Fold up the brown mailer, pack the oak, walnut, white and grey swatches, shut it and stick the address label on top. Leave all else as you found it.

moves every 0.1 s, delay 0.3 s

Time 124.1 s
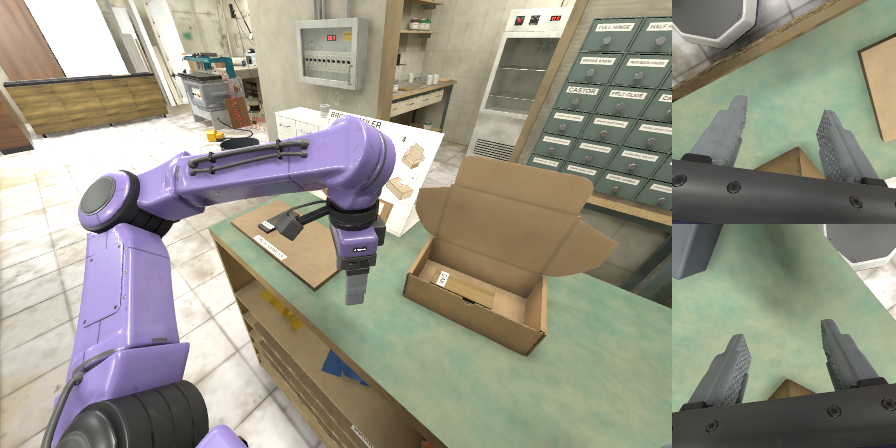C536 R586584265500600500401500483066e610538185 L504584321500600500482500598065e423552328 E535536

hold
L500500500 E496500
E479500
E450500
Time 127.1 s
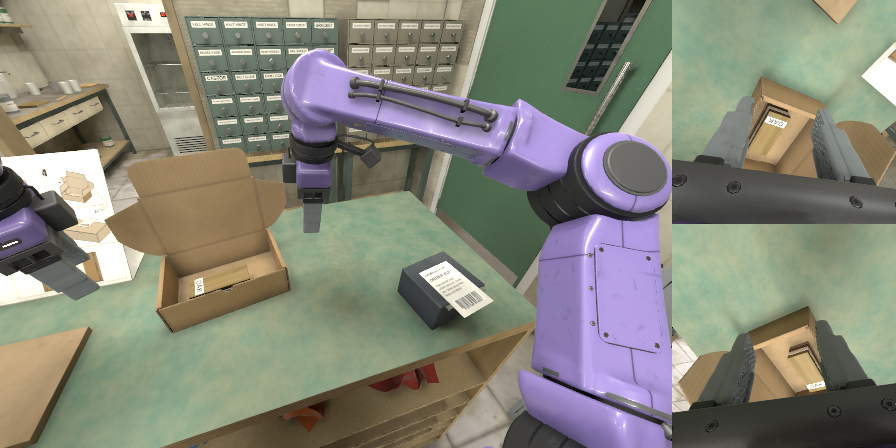C537 R483568350487598516518518403056e567536314 L408568314496598520437482576054e380553235 E475537

R464495555510487503500 L479495561509513505500e524512541
R467497553509488503500 L480498558508511505500e526511538
R476499538 L486499542506507504500e520507527
R487500521504496502497 L492500523
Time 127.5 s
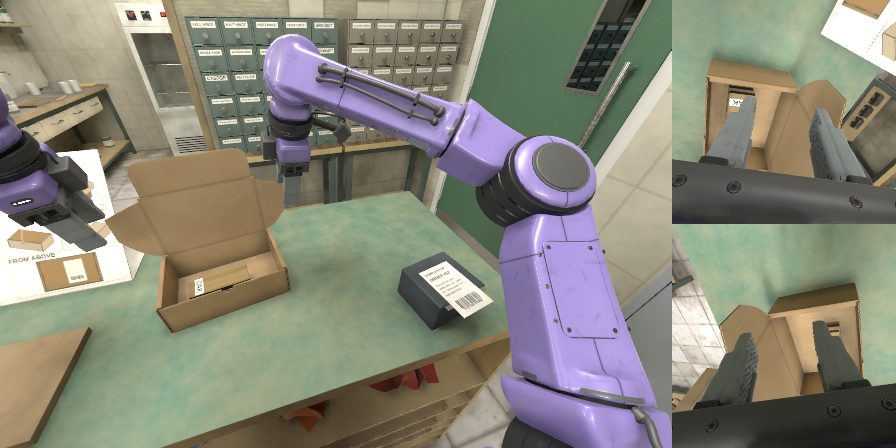C537 R471565366480595522535528411052e553539318 L401564334496595530453472584050e386556247 E475537

hold
R500498500502500501500
L500499500501500501500
R500500501
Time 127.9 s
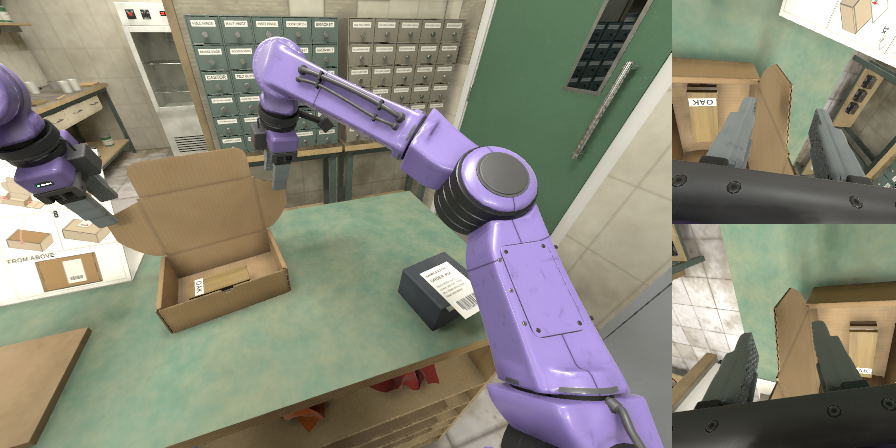C537 R465565376476594525540533415049e544541319 L397565344496594534459467585050e392557254 E475537

hold
hold
hold
hold
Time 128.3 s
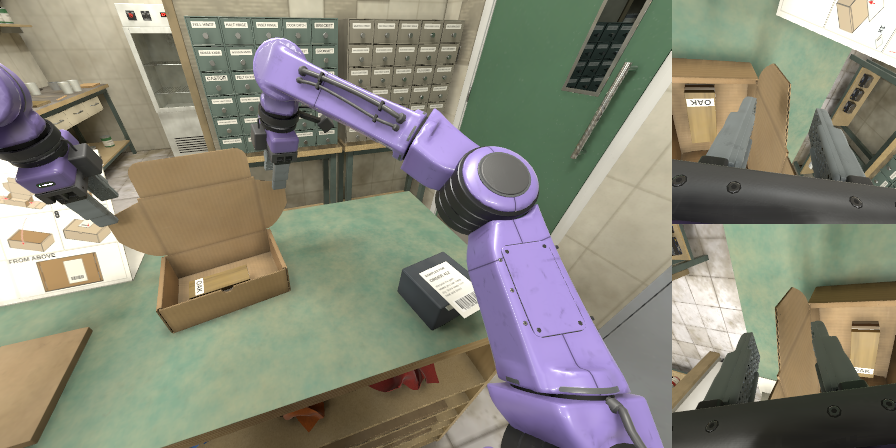C537 R465565376476593526540534415049e545541319 L397565344495593535460466585050e392557254 E475537

hold
hold
R499500500
hold
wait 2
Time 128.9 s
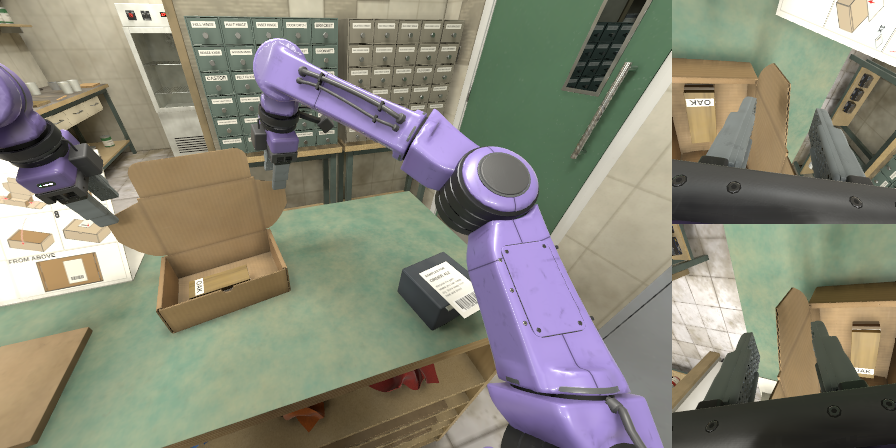C537 R465565376476593526540534415049e545541319 L397565344495593535460466585050e392558254 E475537

hold
R498508503500499500500 L499509501
R496517506500499500497 L498518502500499500496
R496525505e502513507 L498526502
R498527502499499499484 L499527500499499499483
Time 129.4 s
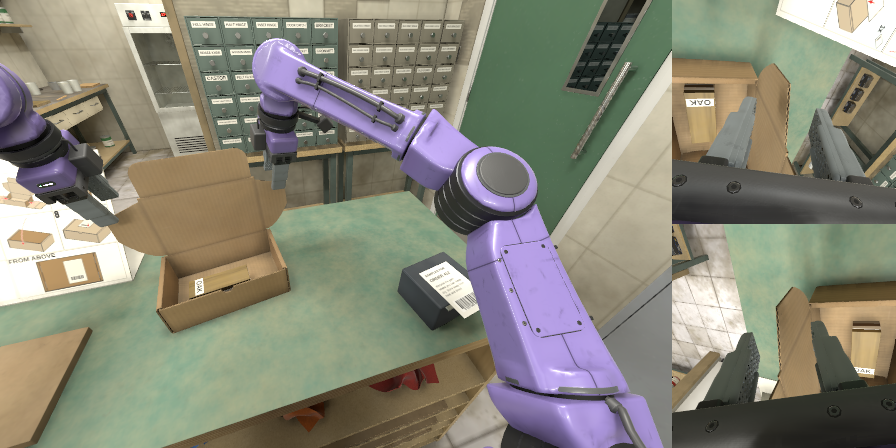C537 R464565376476593526540534415049e544542319 L397565344495593535460466585050e391558254 E475537

R502521495497500499500 L502521494497500498500
R506513489496500498482 L505513489496500498483
R508507485494500498500 L507507485494500497500
R508505485494500497496 L507505485494500497496
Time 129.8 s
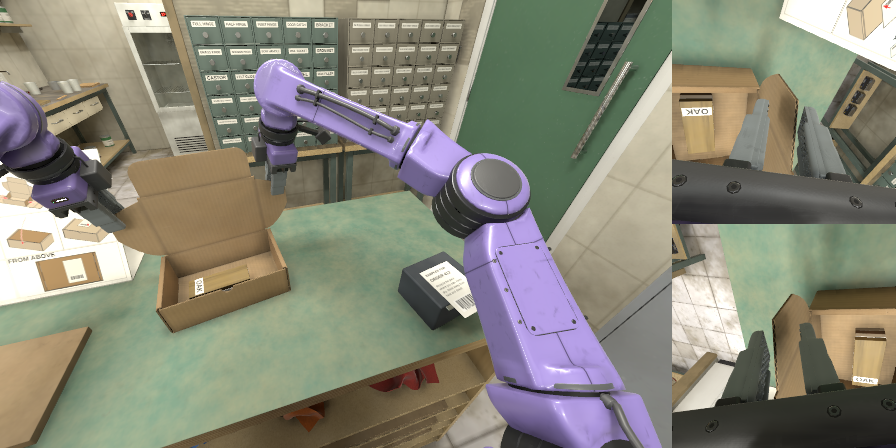C537 R464573377477594525541533415030e545545321 L397573344495594534459467585029e389562253 E475537

R506504489 L505503489
hold
hold
R500502500499500500494 L501500500499500500493
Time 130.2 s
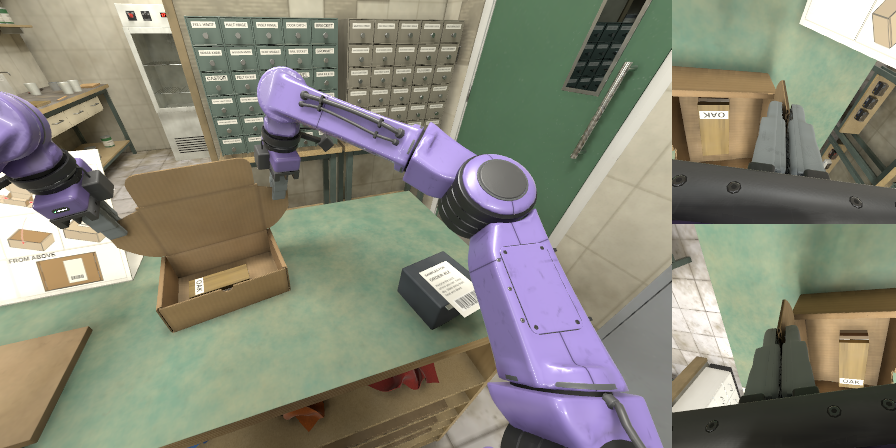C537 R466575373479596520542527413006e547544322 L399575340498596529458473587007e387561251 E475537

hold
hold
hold
hold
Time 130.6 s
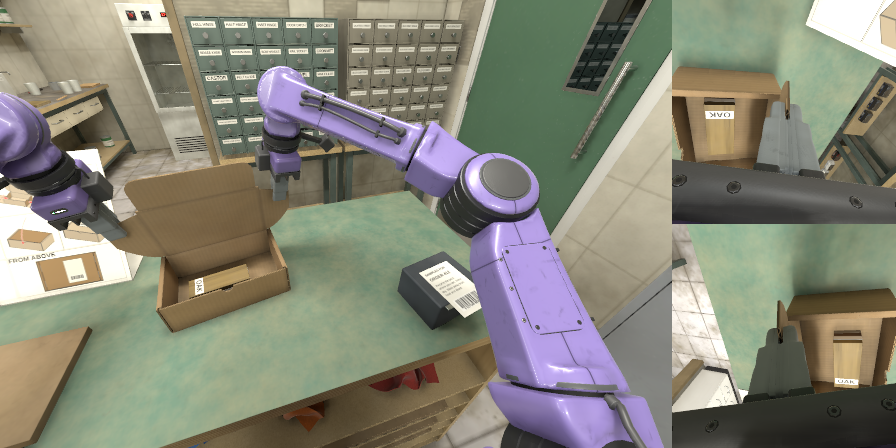C537 R466575372479596519542526413002e548544322 L399575340498596528458474587002e387561251 E475537

hold
R500502500500501500500 L501501500500498500500
R500503497499510502500 L503502498501490498500e497502498
R501504493498520505500 L505503495502479495500
R502505490497528507500 L507503493503471493500
R501505488496532508500e514492496 L509503492504468492500
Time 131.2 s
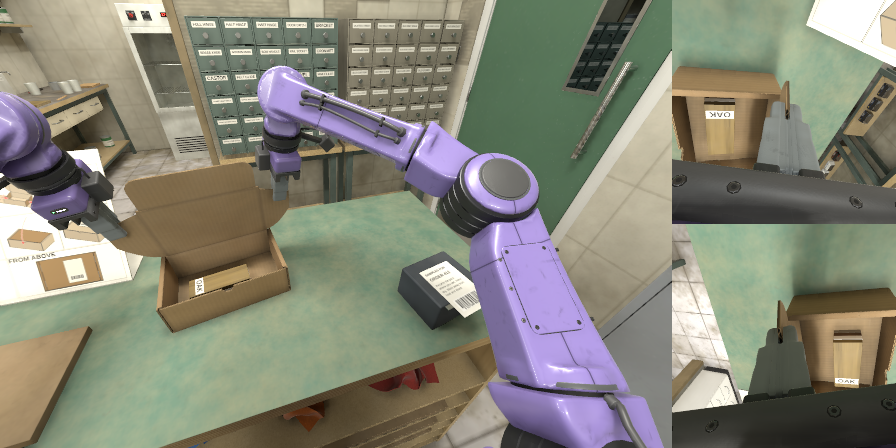C537 R466575372479596519540526412002e548544321 L399575339498596528455474586002e387561251 E475537

R500505488496533508500e511492495 L510503492503467492500
R498505488495533508500e508491494 L510503493503466492500
R497505488495533508500e505489493 L511503494503466491500
R496505488496533508500e503488492 L512503495503466492500
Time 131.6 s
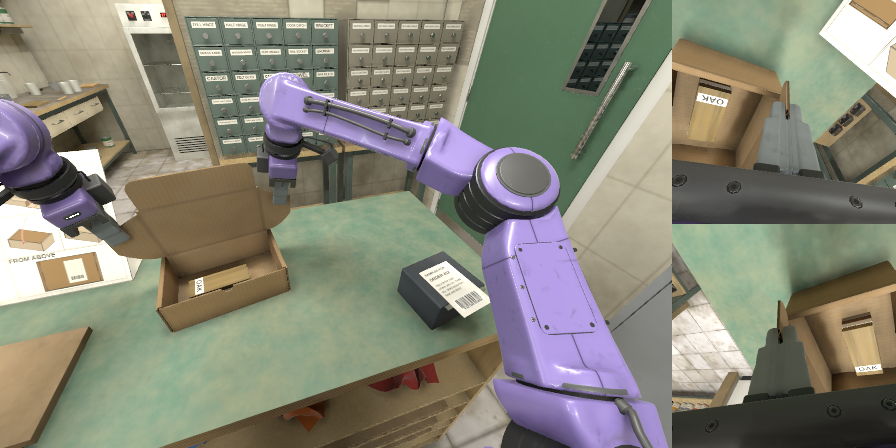C537 R467576369478595523506525403002e553542320 L401576337496595531428475565002e384561247 E475537

R495505488496533508500e501488491 L512502496503467492500
R494504488496533508500e498487491 L512502497503467492500
R493504489495533508500e495487490 L512502498503467492500e503491499
R492504489495533507500e492487490 L512502499503466491500e504490500
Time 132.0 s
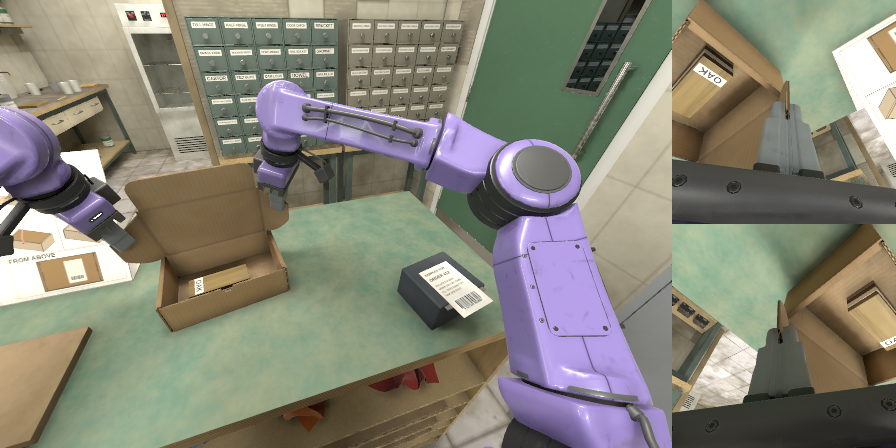C537 R466577365479594527468519407002e554538318 L405577335492594533407481533002e383558244 E475537

R492504489496533508500e491487489 L512501500504466491500e505490501
R491504490496533508500e491487489 L512501501504466492500e506488501
R491504490497533509500e491486488 L512501501505467492500e506488501
R491505490499532510500e492486487 L512502501507468493500e505489499
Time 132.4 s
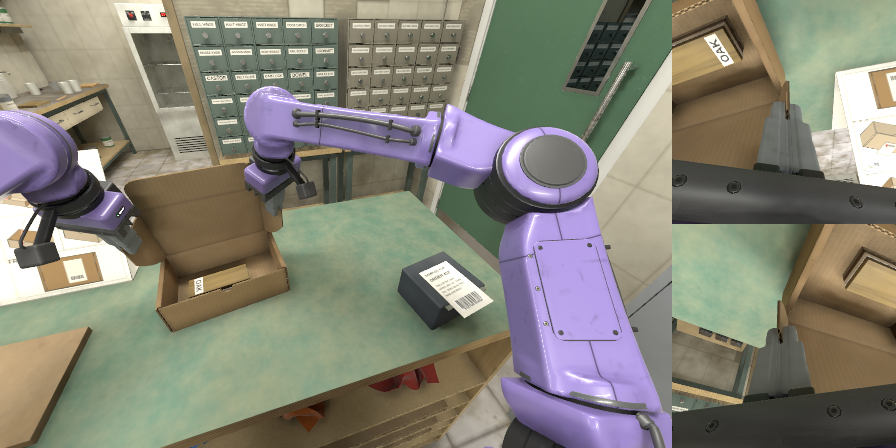C537 R464577362481593530435511425002e553533314 L409578334489593534401489496002e384555243 E475537

R494509488504527512500e502485486 L512506497512473496500e497494492
R498513487511520513500e513485484 L511510493517480500500
R502519485519512514500e522483481 L510516488523488506500
R506523484524507515500e522482478 L509521485526494510500
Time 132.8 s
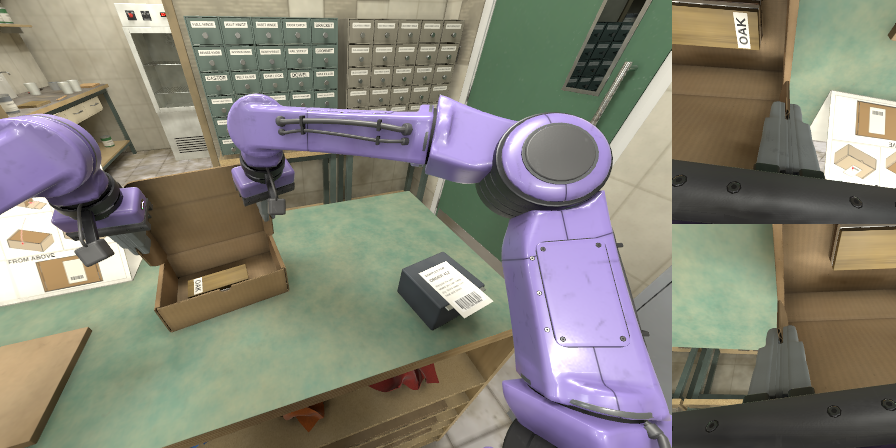C537 R462578358482592536412502452002e550529310 L413579334483592536408499461002e385552243 E475537

R508527484528502515500e517481476 L508525484528498513500
R508527485527500513500e508482476 L507525485527500513500
R506521489520499509500 L505518489520501510500
R504513493
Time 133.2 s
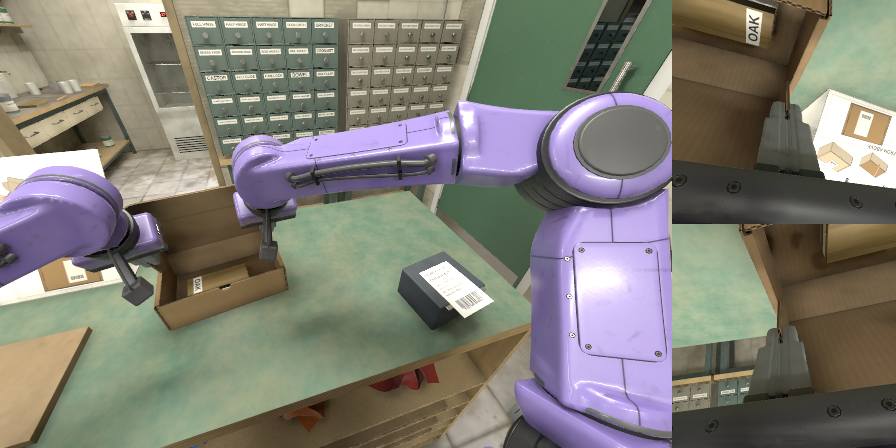C537 R462584354472576559408497461002e557523303 L416585331470576558413503452002e379555235 E475537

hold
hold
L500500500
hold
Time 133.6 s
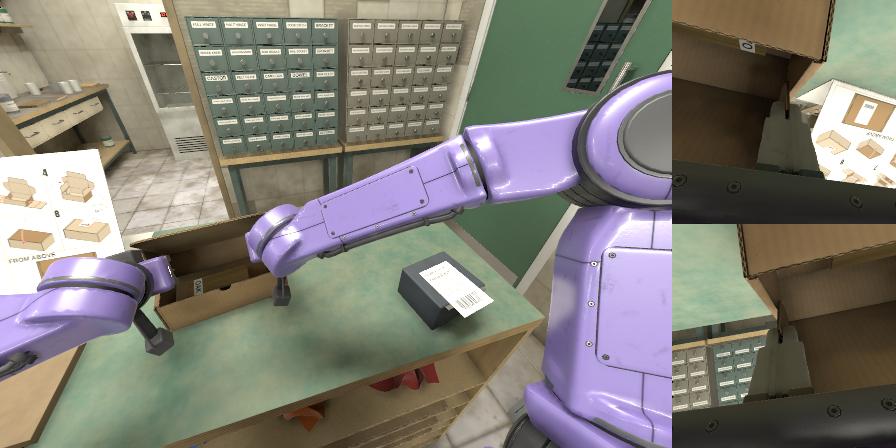C537 R464589351466561571409497460002e558520299 L417589328465562570412503453002e376559231 E475537

hold
L500500500500500499514
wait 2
L501500500500500500500
L501499498
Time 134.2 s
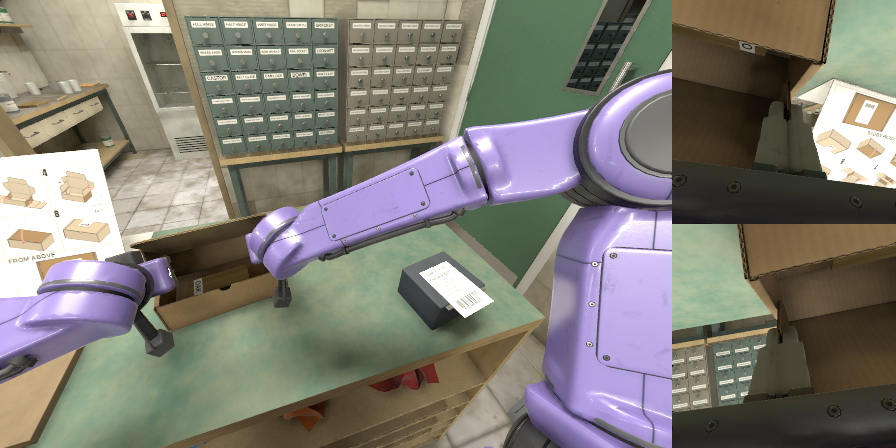C537 R464589351466561572409497460002e558520299 L417589328465562571412504453016e376559231 E475537

L505491490
L509483480
L510476473500500498500
L505476471499501494496
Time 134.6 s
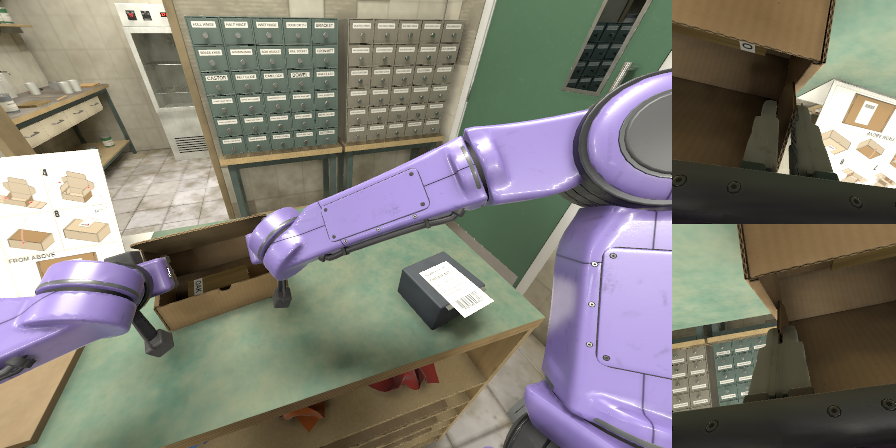C537 R464589351466561572409497460002e558520299 L417589327465562571412504453016e376559230 E475537

L490480473498503485500
L474485476497505477497
L461489481496507470500
L457490489494508467500
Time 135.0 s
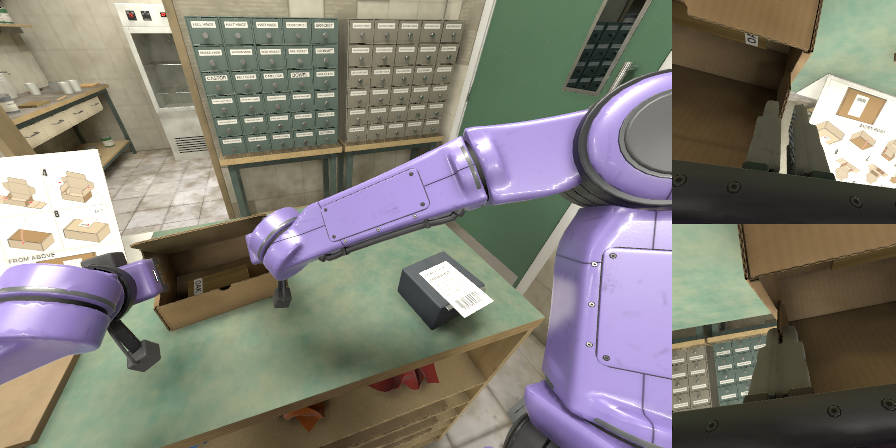C537 R464589351466561572409497460002e558520299 L419581318469564571412508454012e374556223 E475537

L462492508492510467500e493523479
L471493529489512468500
L479495547487515470500
L483497555486516471491
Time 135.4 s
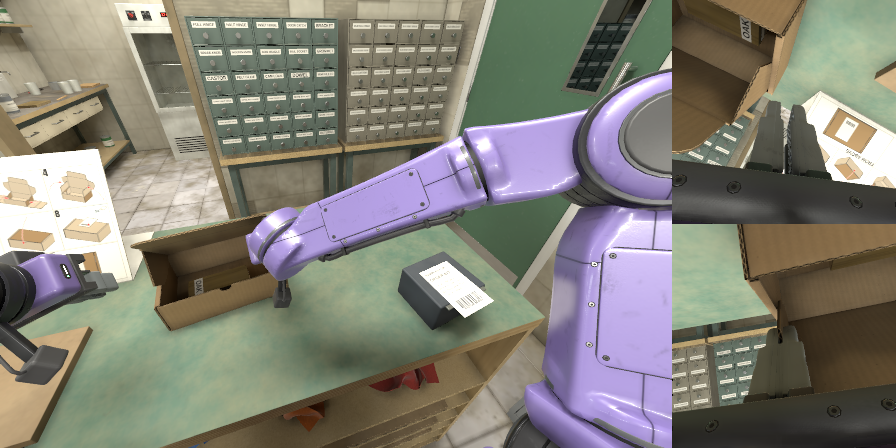C537 R464589351466561572408497460002e558520299 L407578314499574568416536460009e370565207 E475537

L484496556486516473500
R500502501 L487496554487515474500
L499498547489512479500e528498570
L515500539493509485500e527500556
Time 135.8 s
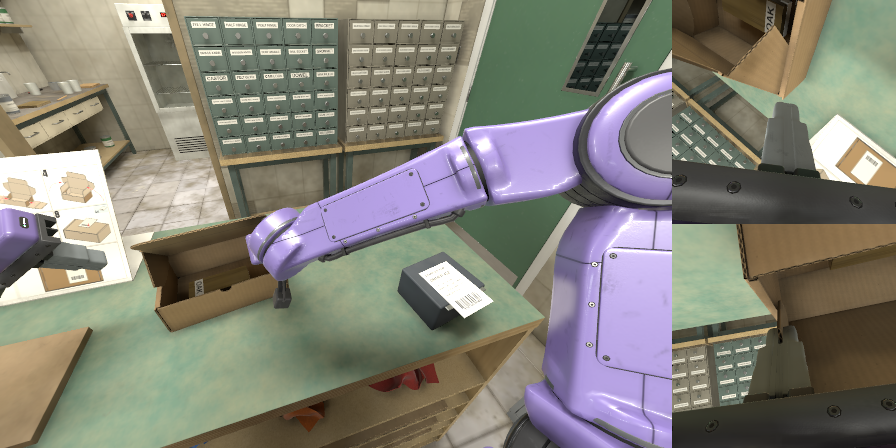C537 R464589351466561572408497460002e558520299 L400577329535577553425557466000e372565223 E475537

R500499503496500499500 L532503529496505492500e520502537
R498496506493500497500 L542505521e513500523
R497493508490500496500 L541508512e504503507
R496493509489500495514 L533510503
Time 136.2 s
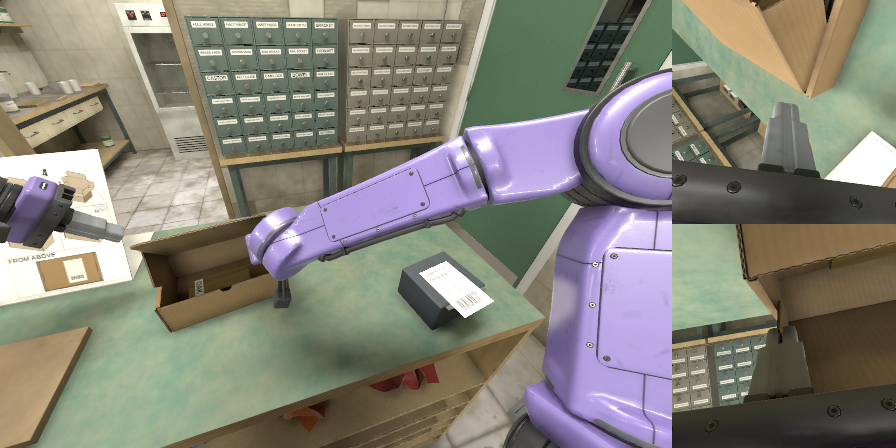C537 R464589351467561572409497460002e558520298 L402576343556573539434568468000e380564243 E475537

R497495507491500496500 L520509499
R497496503
R502488492
R508478482
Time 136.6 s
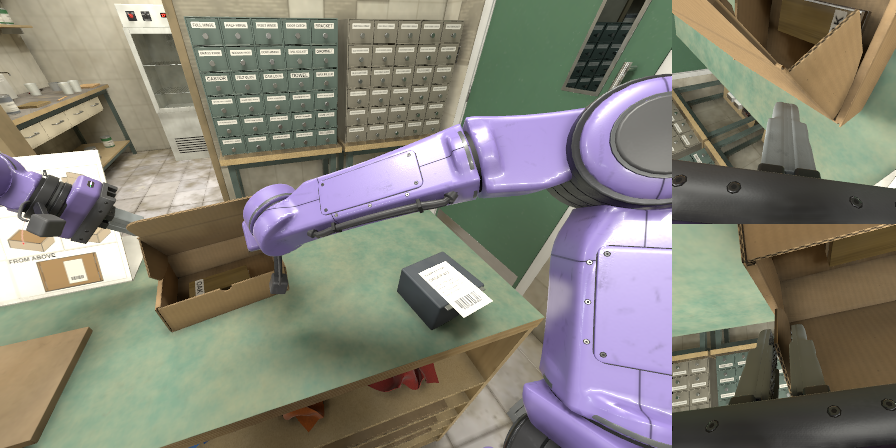C537 R463587353470571564408497460016e557521301 L413579345557573539434568468000e381565244 E475537

R513467472e522493484 L501501499
R516462466500500500507e529500491
R517458462e532507499
R518455461500500500505e531512505
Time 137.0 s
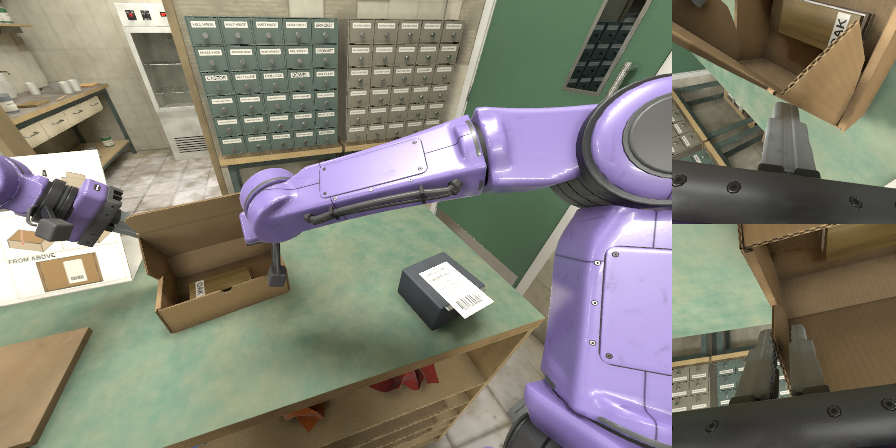C537 R465581349470572563408497460016e561520298 L414579345557573539434568468000e381565244 E475537

R514456463502495497500e523513509
R507460468504490492506e513510509
R495468477507480485500e499506510
R484476485510472480506e489504510
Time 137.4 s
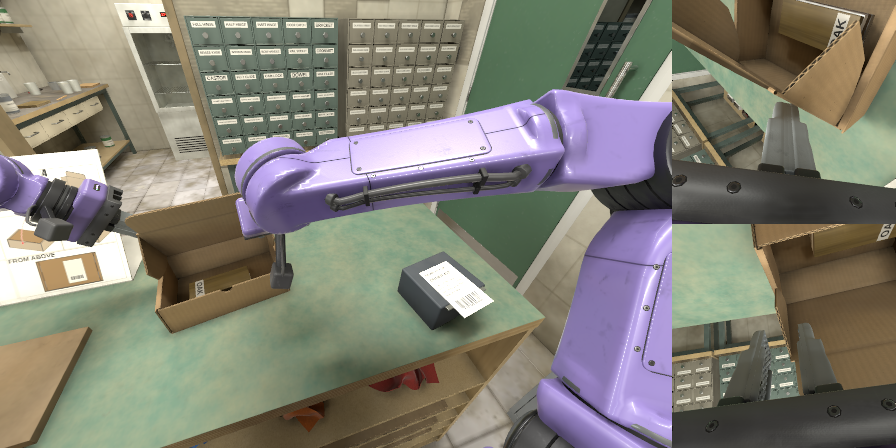C537 R470567336470572563409497459027e571522298 L414579345557573539434568468000e381565244 E475537

R475483491512465476500e482504512
R472486493514462474506e478505514
R471487494514461474500e476506514
R471487494514461474506e475506514
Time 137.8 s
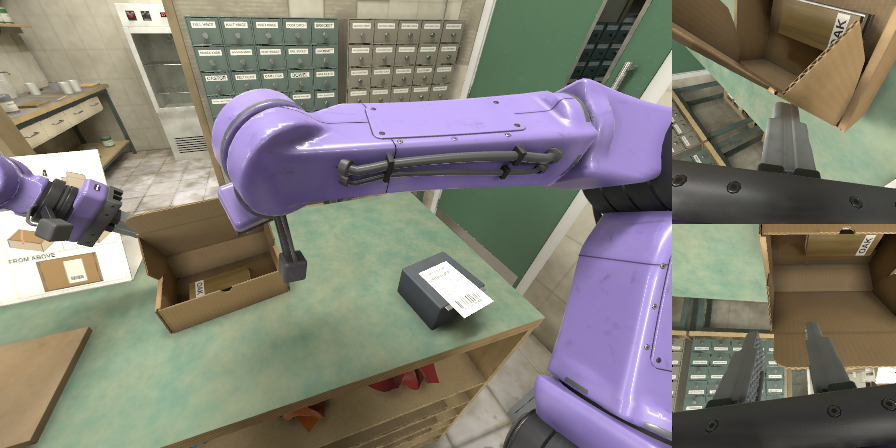C537 R467558330467572561425518437039e569524302 L414579345557573539434568468000e381565244 E475537

R471487494514461474500e474506513
R471487494515461474506e472506511
R471487494515461474500e470506510
R470488494514462475500e467506508
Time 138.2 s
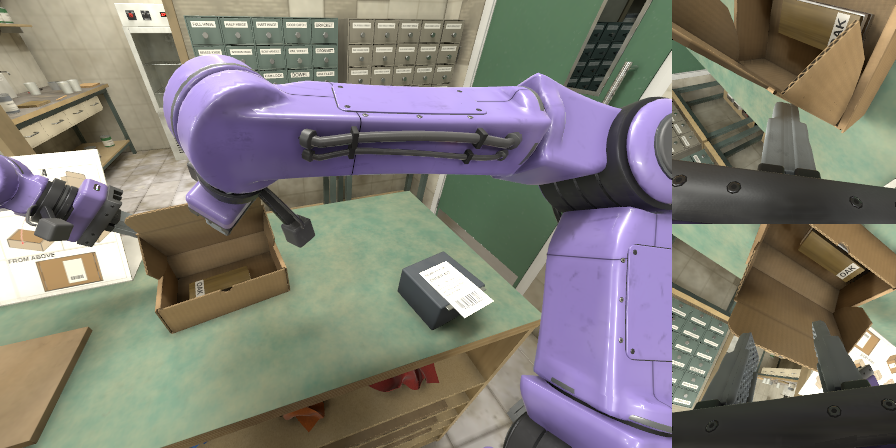C537 R458554328462573557467547418051e561526306 L414579345557573539434568468000e381565244 E475537

R465491492511468478500e461505504
R458495490508475483500e454503499
R448499488504484489500e445502492
R441501486501492494503e440502486
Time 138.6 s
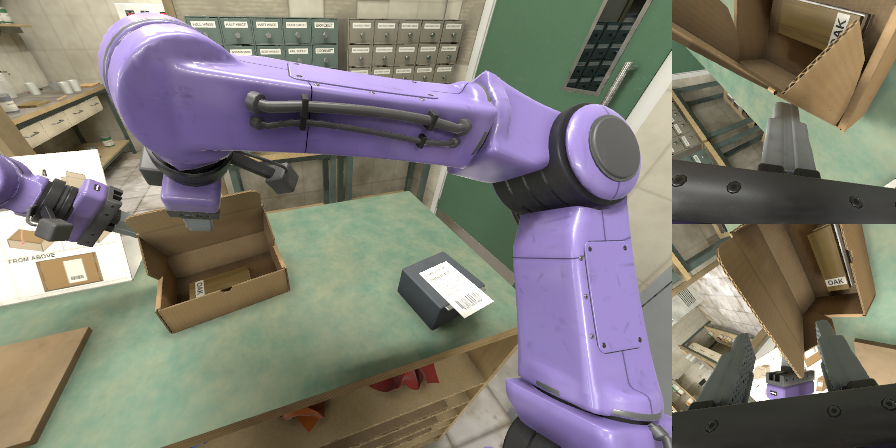C537 R448550326461576551518561423057e550528309 L414579345557573539434568468000e381565244 E475537

R452503489499497498500
R471502492
R490501497
hold
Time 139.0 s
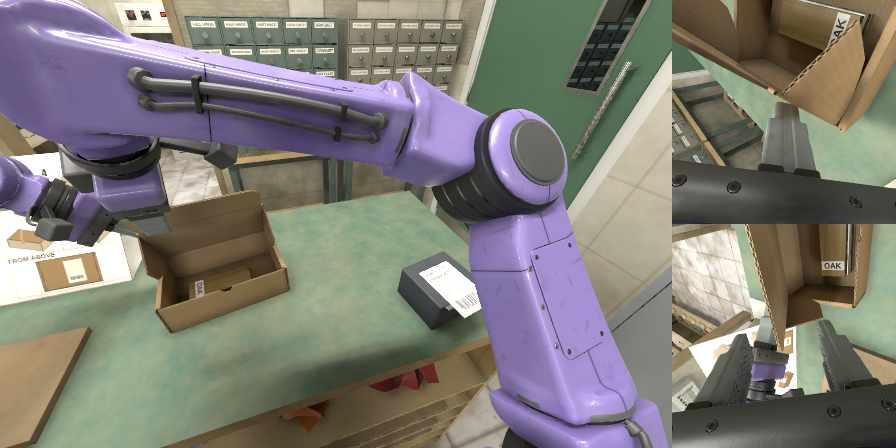C537 R431550322462579548535560428060e532528305 L414579345557573539434568468000e381565244 E475537

hold
R500500500500500500500
hold
hold
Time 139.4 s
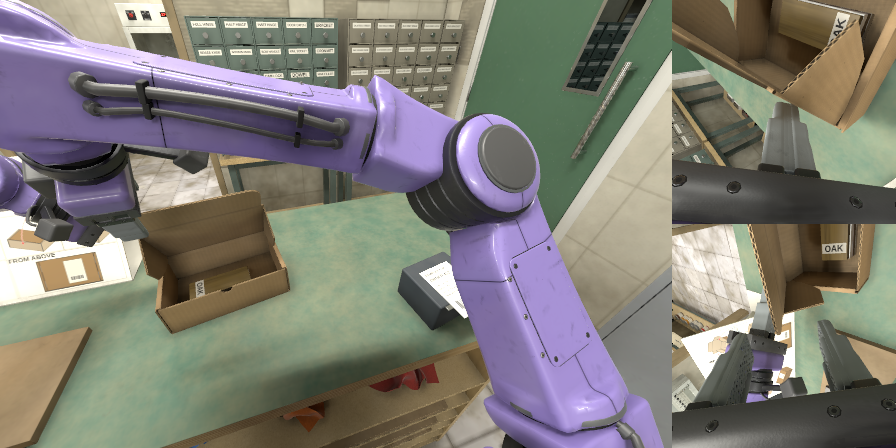C537 R428550321461579548535560428060e530529305 L414579345557573539434568468000e380565244 E475537

hold
hold
hold
R493509508497500499497
R486517516495499498476
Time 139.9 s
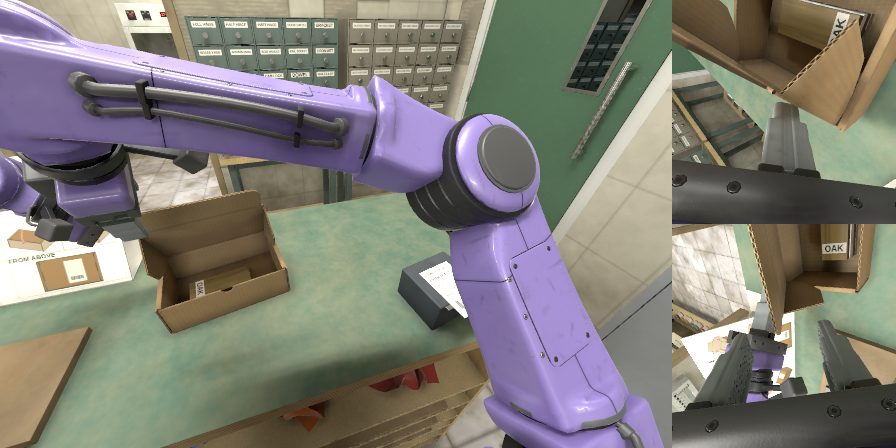C537 R428550321462579548535560428060e530529304 L414579345557573539434568468000e381565244 E475537

R481525522494499497500
R482526521
R488519514498500499500
R495510506499500500500
hold
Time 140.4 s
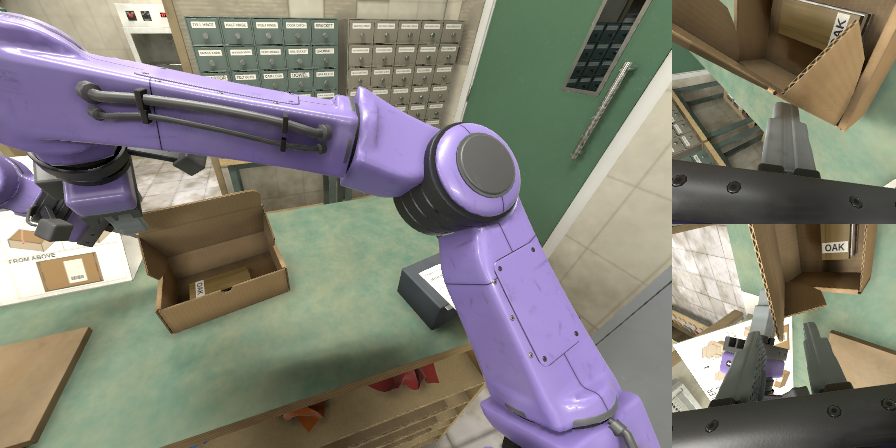C537 R424555326463582543537556426036e524533306 L414579345557573539434568468000e381565244 E475537

R500500500
hold
R500500501500500500483
R500500500
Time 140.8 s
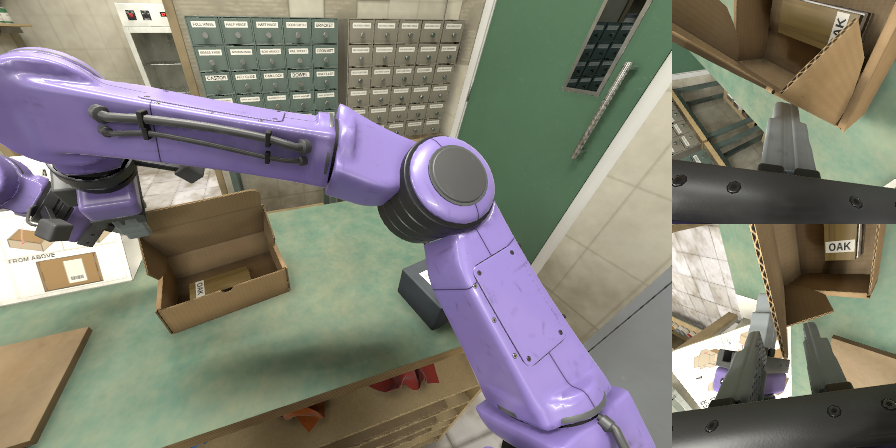C537 R422559328464583542537554425036e523534307 L414579345557573539434568468000e381565244 E475537

hold
hold
R500499500500500500481
hold
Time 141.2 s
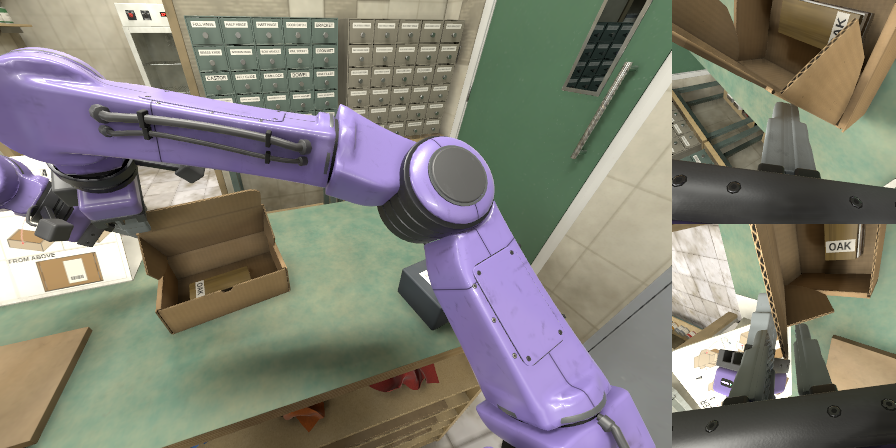C537 R422559329464583542537554425019e523534307 L414579345557573539434568468000e381565244 E475537

hold
hold
hold
hold
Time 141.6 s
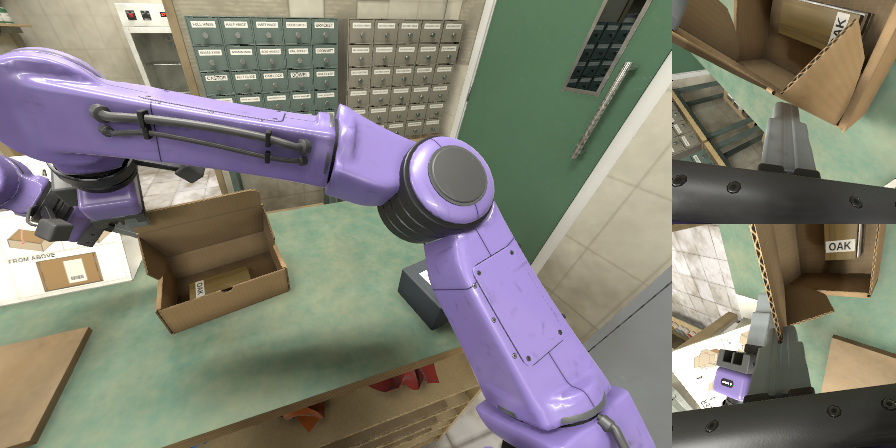C537 R422559329463583542537554425002e523534307 L414579345557573539434568468000e381565244 E475537

hold
hold
R501500499
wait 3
L493495512
L485492523500499500500
L479497531503496500500
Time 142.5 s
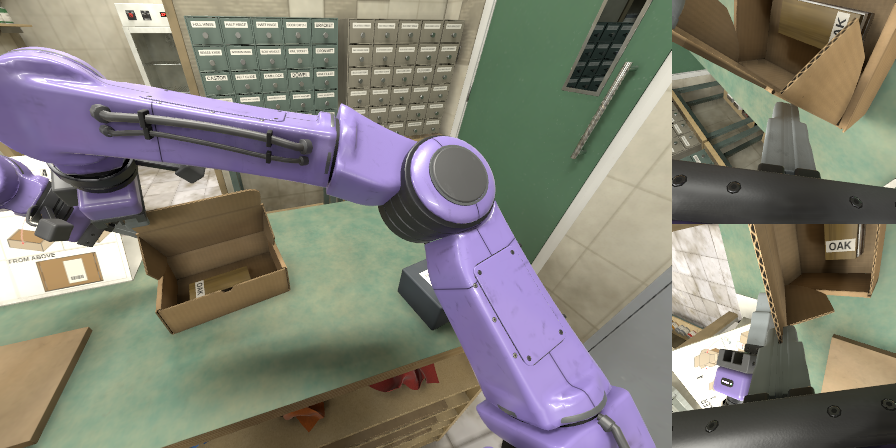C537 R422559328463583542537554425002e523534307 L414579345557573539434568468000e381565244 E475537

L479510531506494499500
R500499501 L478527527511490499500
R499498501499500499500 L478540523514488498500e483530485
R499498502e495504501 L480548518515487498500e479535479
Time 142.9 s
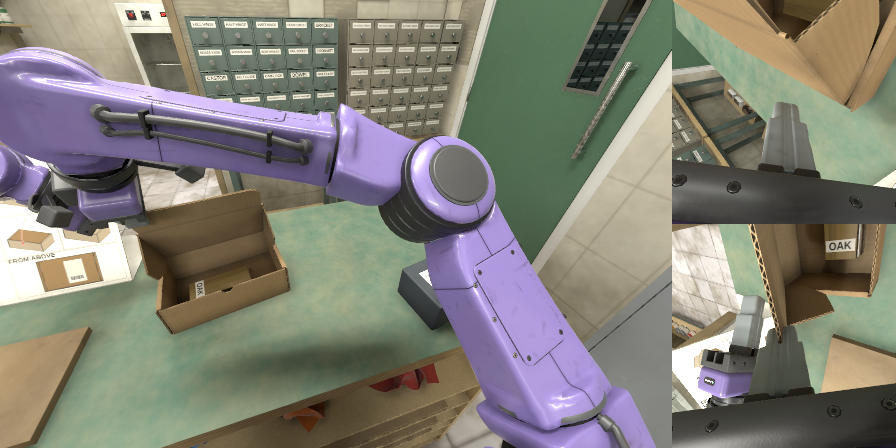C537 R422559328463583542537554425002e523534306 L409579353556572542435569468000e385564250 E475537

R499498502498500499500 L486549513513489498500e481534478
R499498502 L494545505509492499500e485528481
R499498502500500500500 L502538498
R500500500507500503500 L507526491
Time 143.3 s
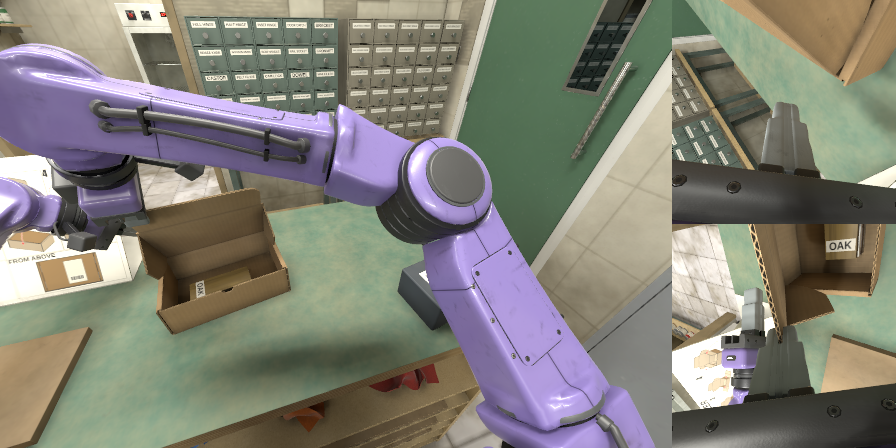C537 R422559329464584541537553424002e522535307 L403592360551563558441575470000e380574245 E475537

R501503498516500507500 L508514488
R502505496523500511500 L506505489
R503507495526500512500e524489503
R504508494526500512500e520490501
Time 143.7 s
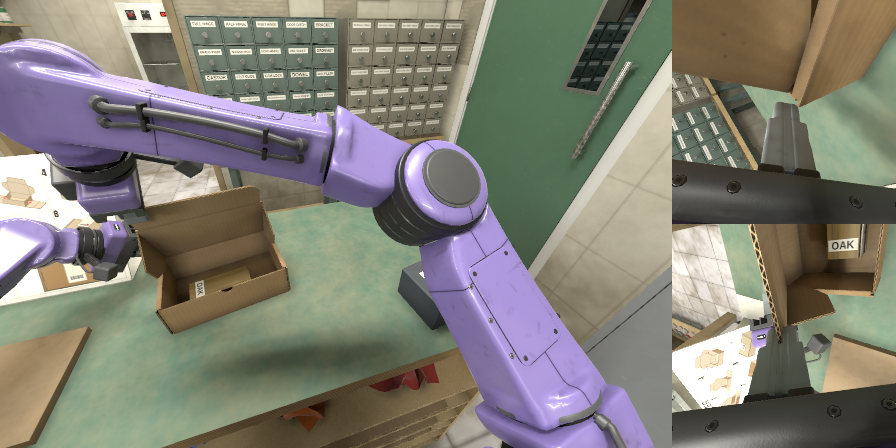C537 R421558329462581545536558427002e524534307 L404602358549560563442576471000e377579240 E475537

R503509494527500512500e515491498
R502510495527500513500e510491495
R502510496527500513500e504492493
R502511497527500512500e497494492
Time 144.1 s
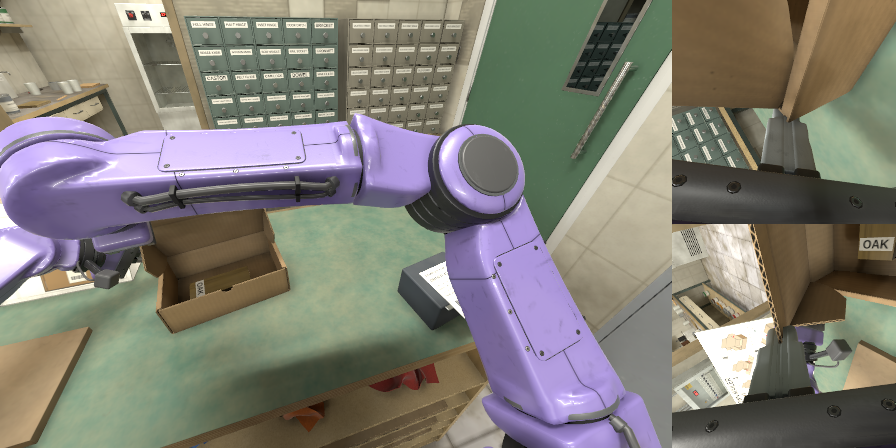C537 R422561328452559565526581447002e531531308 L404603357549561563442576471000e376579239 E475537

R502511498527500512500e491496492
R501512498527500512500e485498491
R500512499526500512500e479502492
R500512500526501512500e475506492
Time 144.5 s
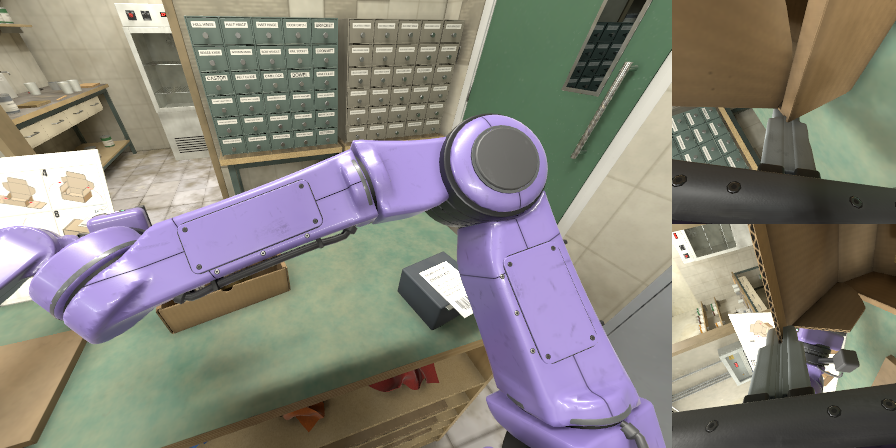C537 R423564326445529579512596474002e532529306 L404603357549561563442576471000e376579239 E475537

R499511501526501512500e471510494
R499511502527500513500e468515495
R498510503525500512500e469518498
R498507503519500508500
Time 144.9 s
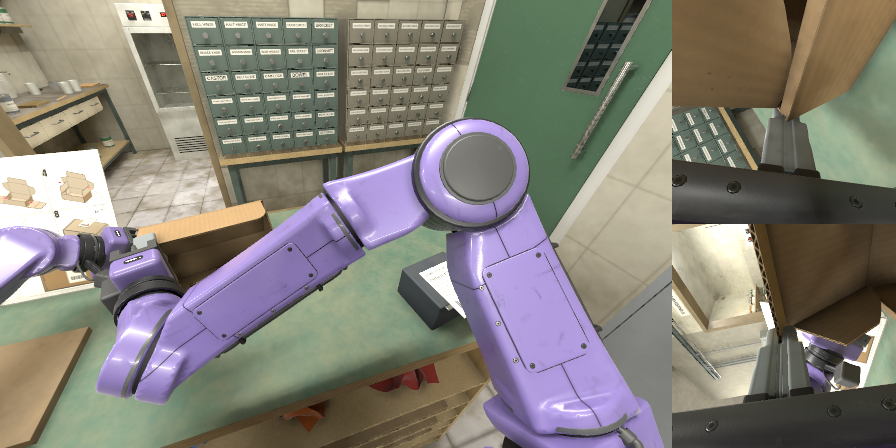C537 R423568326444497583498600503002e525530303 L404603357549561563442576471000e376579239 E475537

R499504502509500504500
R499502501494500497500
R500503501482500491510
R500505501473501486507
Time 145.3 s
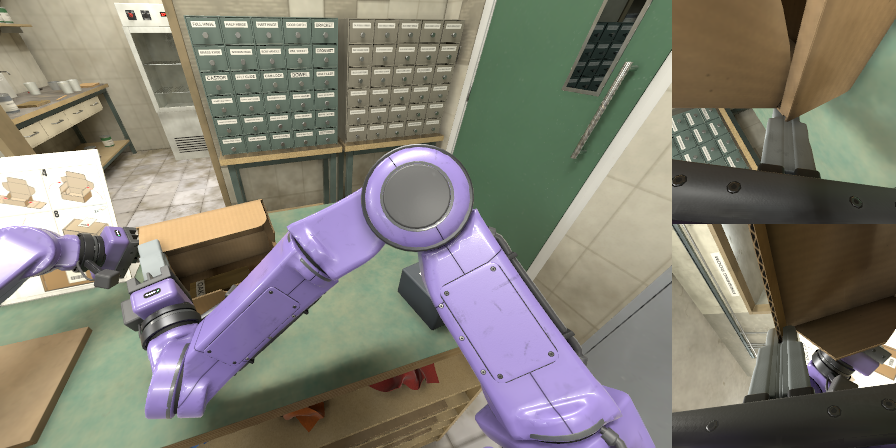C537 R423571326445472579487596525002e517535302 L404603357549561563442576471000e376579238 E475537

R500508501470500484508e527489506
R500509500469500485500e526494509
R500511499470500485505e522499512
R501518498473500487500
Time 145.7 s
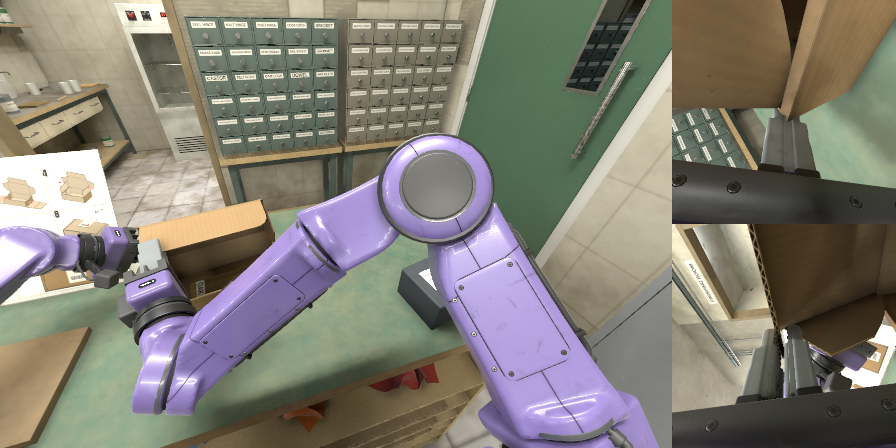C537 R423572327444497583499600503012e523531303 L404603357549560563442577471000e376579239 E475537

R501523497478500489503
R502527495483499492500
R502527494487500494500
R503528492486500494500
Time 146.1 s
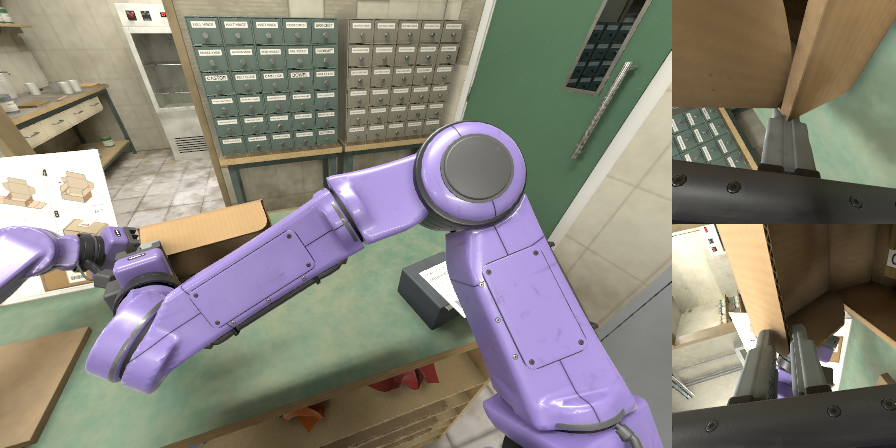C537 R423576326446529579513596474021e528531306 L404603357549560563442576471000e376579239 E475537

R504529491483500492500
R505529490477500489500e503512512
R505527490473500486496e503515515
R505527490472500486500
